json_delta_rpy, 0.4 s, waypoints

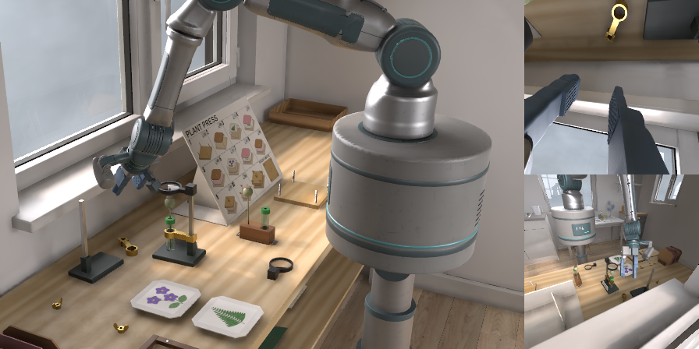R 698 65 193, 57 -36 -74, 53 85 -1, 44. Camera -107 1435 882, 28 -88 -38, -95 -31 3

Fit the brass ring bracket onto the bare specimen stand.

{"arm": {"position": {"x": 30.1, "y": -32.6, "z": -131.4}, "rotation": {"roll": -2.6, "pitch": -5.1, "yaw": -6.3}}}
